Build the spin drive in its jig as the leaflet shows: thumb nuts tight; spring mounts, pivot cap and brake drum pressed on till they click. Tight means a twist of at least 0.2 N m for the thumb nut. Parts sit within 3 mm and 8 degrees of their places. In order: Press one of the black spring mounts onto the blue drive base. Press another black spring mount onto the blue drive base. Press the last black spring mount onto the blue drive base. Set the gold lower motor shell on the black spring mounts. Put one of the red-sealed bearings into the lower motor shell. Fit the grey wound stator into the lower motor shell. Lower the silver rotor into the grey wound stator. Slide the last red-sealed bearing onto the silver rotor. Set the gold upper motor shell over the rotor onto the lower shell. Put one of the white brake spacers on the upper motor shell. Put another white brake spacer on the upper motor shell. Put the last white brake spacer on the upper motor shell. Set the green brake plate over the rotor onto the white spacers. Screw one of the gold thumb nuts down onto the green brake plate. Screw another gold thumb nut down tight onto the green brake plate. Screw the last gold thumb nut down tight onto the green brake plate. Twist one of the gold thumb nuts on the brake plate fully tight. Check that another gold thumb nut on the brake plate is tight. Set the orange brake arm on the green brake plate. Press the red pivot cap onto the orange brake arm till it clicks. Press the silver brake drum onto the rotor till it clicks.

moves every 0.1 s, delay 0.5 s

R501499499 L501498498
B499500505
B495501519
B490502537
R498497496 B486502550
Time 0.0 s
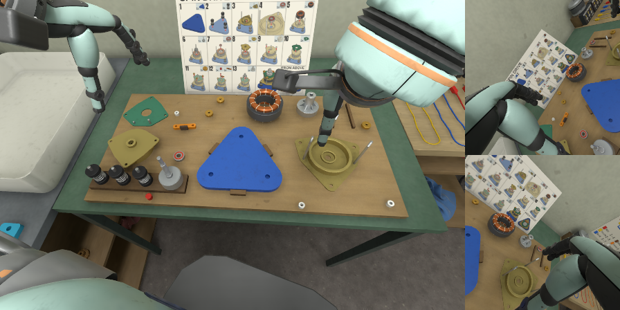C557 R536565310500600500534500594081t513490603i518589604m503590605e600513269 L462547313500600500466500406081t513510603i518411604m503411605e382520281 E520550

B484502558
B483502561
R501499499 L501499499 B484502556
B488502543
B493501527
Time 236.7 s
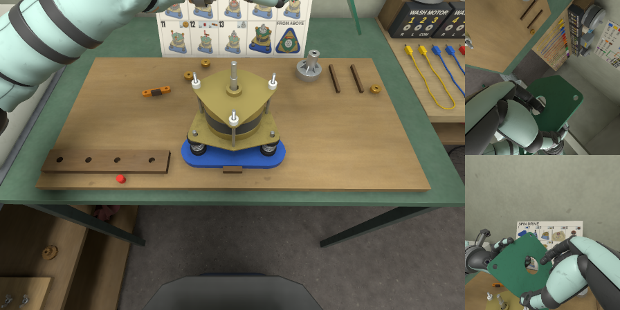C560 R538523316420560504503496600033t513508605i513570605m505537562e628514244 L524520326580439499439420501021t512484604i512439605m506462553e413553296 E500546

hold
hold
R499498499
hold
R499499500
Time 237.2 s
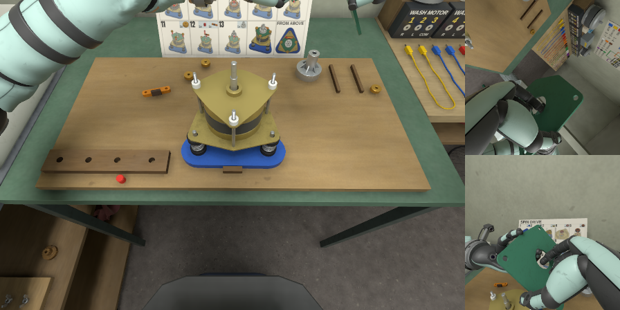C560 R532527316420560505504496600033t513508605i513570605m505537562e626513248 L524520326580439499439420501021t512484604i512439605m506462553e413553296 E500546

Rt500503500i500497500
R499499499t500505500i500495500
Rt500505500i500495500
Rt500505500i500495500
Rt500499500i500495500
Ri500495500
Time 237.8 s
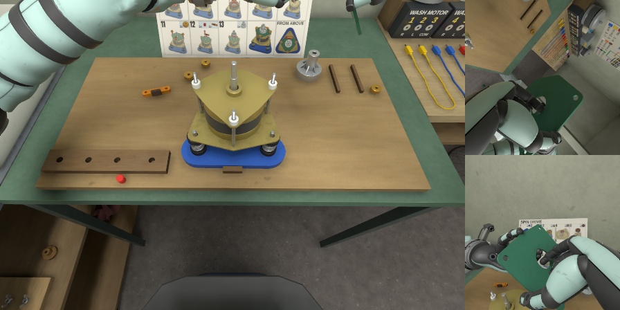C560 R532527317420560505504496600033t513508605i513570605m505537562e626513248 L524520326580439499439420501021t512484604i512439605m506462553e413553296 E500546

Ri500495500
Rt500501500i500499500
Rt501512499i501490498m500500499
Rt501522496i502481495m500500497
Rt502528493i503474491
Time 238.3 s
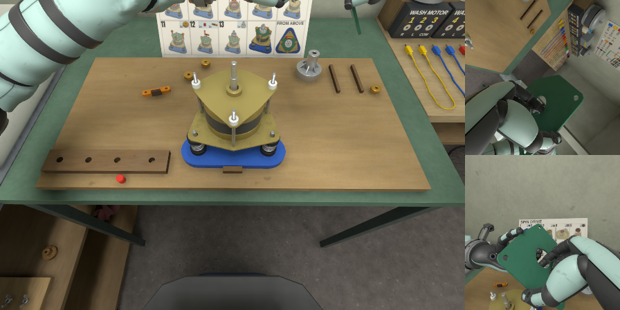C560 R532527317420560505504496600026t512512605i513563605m505537562e626513248 L524520326580439499439420501021t512484604i512439605m506462553e413553297 E500546

Rm500500497
Rt503528492i505473490m500500497
hold
Rm500500497
Rt502521493i493487494 Lt502478493i503517494
Rt502508498i496503503m500500498 Li502513496
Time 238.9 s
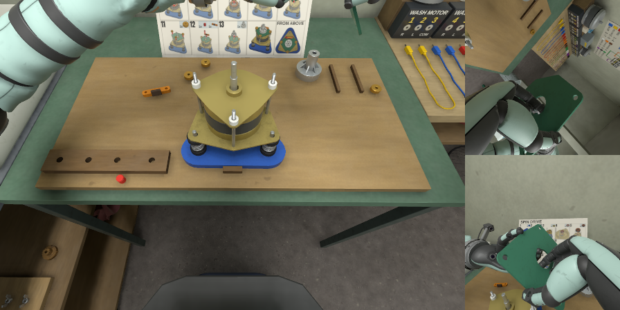C560 R532527317420560505504496600022t512514604i512560605m505537560e626513248 L524520326580439499439420501021t512484604i512439605m506462553e413553297 E500546

Rt502502501i496506504m500500498
Rt503497502i498506504m500500499 Li502514494
Rt503501500i499501501m500500501
Rt503504499i500496499
Rt503506499i501494498
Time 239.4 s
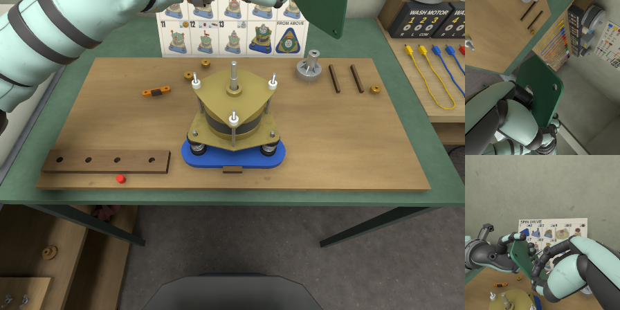C560 R532527316420560505504496600000t512532600i519537598m505537556e626513248 L524521327580440499440420501003t513474602i515453601m506462552e413554296 E500546

Rt502506499i501493498
Rt503508498i501493497 Lt503481493i498512496
Rt503509497i501491496
R500497499t503505499i501495499
R506493498t503506499 Lt503481493i498514494
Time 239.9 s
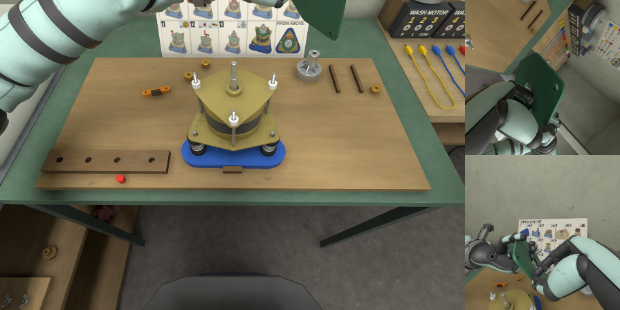C560 R532527317420560505504496600000t512533601i515543602m505537555e626513248 L524520326580440498440420501002t513473602i519455601m506462552e413554296 E500546

R514490497t503503499i501497499m500500501
R523490497t501491502i498510502m500500503
R530490498t501476503i498527503m500500505
R535491497t501471502i498533502m500500505
R532493497i499525500m500499503 Lt504481493
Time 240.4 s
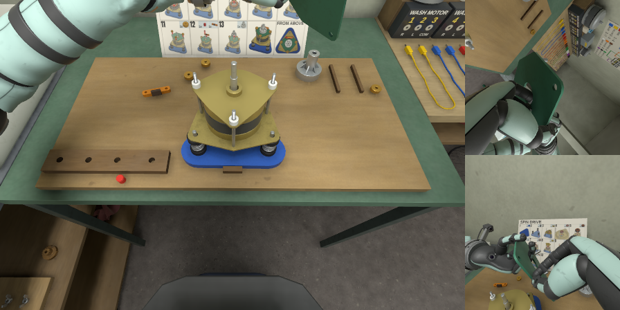C560 R533526317420560505504496600000t511533602i515541603m505537556e626513248 L524520326580440498440420501002t514473602i518454602m506462552e413554296 E500546

R524495498t500488499m500500502
R514496499500500500500
R505497499
R500498499
hold
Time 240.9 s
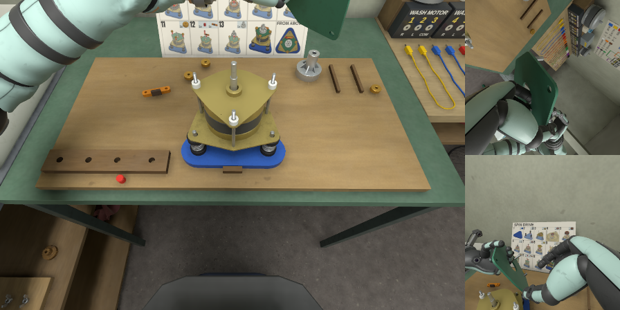C560 R548522316420560506504496600029t513511605i513568606m505537561e630516237 L524520326580439499439420501001t514473602i518456601m506462553e413554297 E500546

hold
Lt505481493i499512495
hold
Rt500498500i501502500m500500502
Rt500495501i503506501m499503517
Rt500490500i505508501m499521536 Lt503484494i497511495
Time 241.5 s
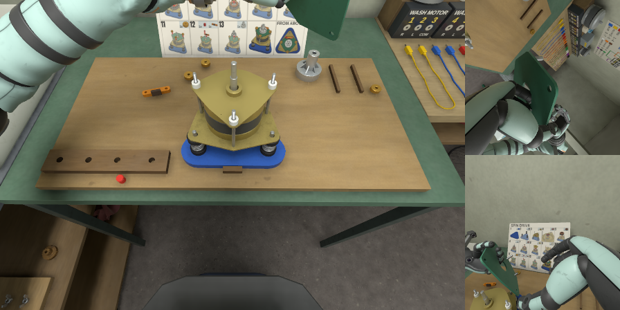C560 R554521316420560505504496600040t513503604i513575605m505537562e631518232 L524520326579439499439420501001t515473602i518456601m506462552e413554297 E500546

Rt500489499i505511499m500542539 Lt503484493
Rt500491498i505507498m501549525
Rm501532509 Li500512495
Rm501518500 Lt502485494i501512495
hold
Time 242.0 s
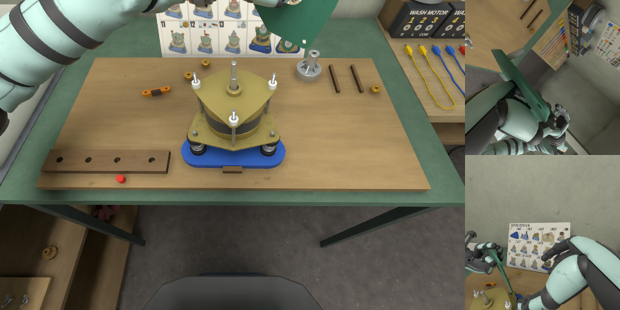C560 R554521316420560505504496600046t513500605i515580606m505537572e631518232 L524520326579439499439421501000t517467601i521460600m506462553e413554297 E500546

hold
Ri500504499
hold
hold
hold
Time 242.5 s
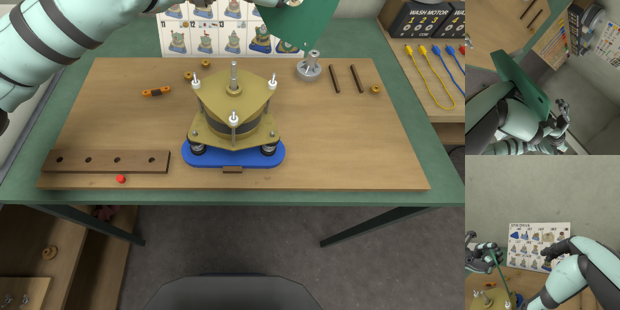C560 R554521316420560505504496600081t513489603i520585605m505587606e631518233 L524520326579439499439421501000t517467602i516457601m507463551e413554297 E500546

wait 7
Lt501485494i501513494
hold
hold
hold
hold
hold
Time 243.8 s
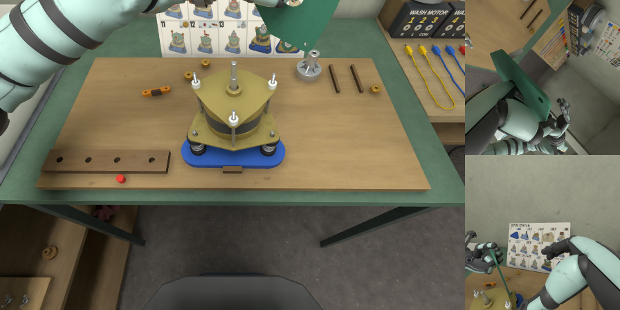C560 R554521316420560505504496600081t513489603i520588605m506589605e631518233 L524520326579439499439421501000t517467602i516457601m507463551e413554297 E500546

hold
Lt500486494
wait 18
Lt500487495
hold
hold
hold
hold
hold
hold
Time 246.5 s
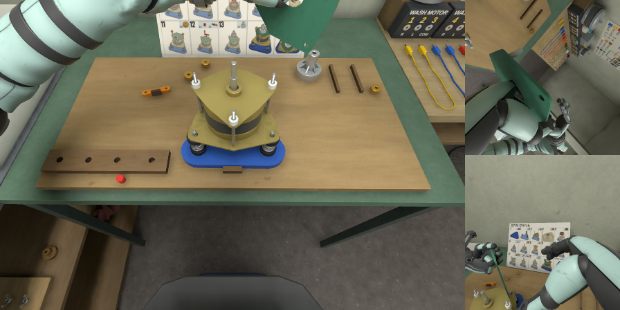C560 R554521316420560505504496600081t513489603i520588605m506589605e631518233 L524520326579439499439421501000t515467602i516457601m508463551e413554297 E500546

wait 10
Li501514494
hold
hold
hold
hold
hold
hold
Lt503487495i501514493
hold
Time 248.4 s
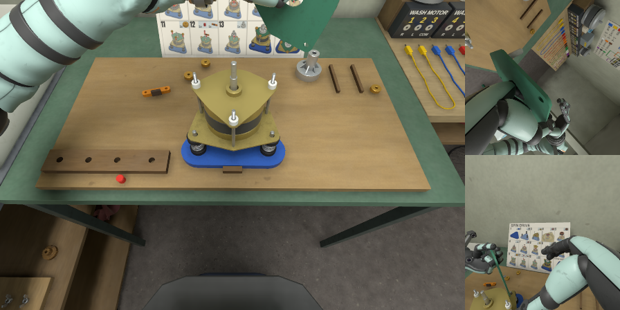C560 R554521316420560505504496600081t513489603i520588605m506589605e631518233 L524520326579439499439421501000t514467601i517457601m507463551e413554297 E500546

hold
hold
hold
hold
hold
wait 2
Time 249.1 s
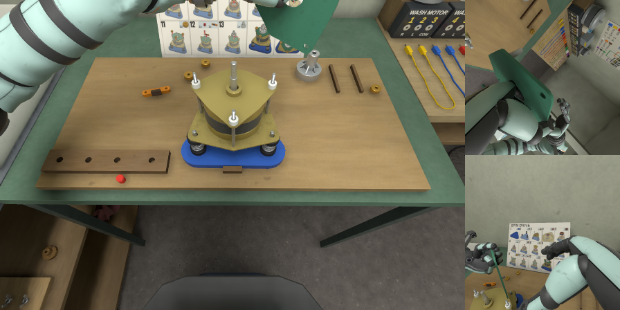C560 R554521316420560505504496600081t513489603i520588605m506589605e631518233 L524520326579439499439421501000t516467602i515457601m508463551e413554297 E500546

hold
hold
hold
hold
hold
hold
hold
hold
Lt500487495i502514494
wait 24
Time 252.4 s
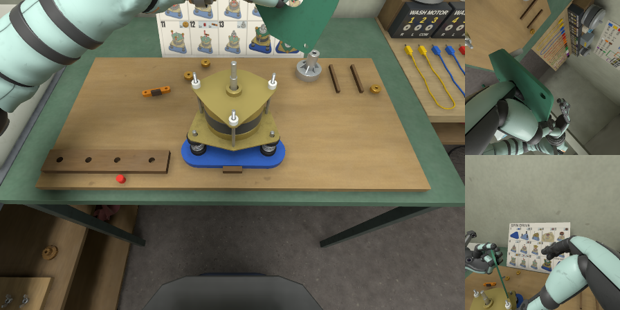C560 R554521316420560505504496600081t513489603i520588605m506589605e631518233 L524520326579439499439421501000t515467602i516457601m508463551e413554297 E500546

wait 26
R500498503504499499500
R501499507509499497500
R502499512514499494500
R503498517519498492500
R503499520524497489500
R504499521526497487500
R504499519527497487500
R503499517527497487500
R503500515527497486500
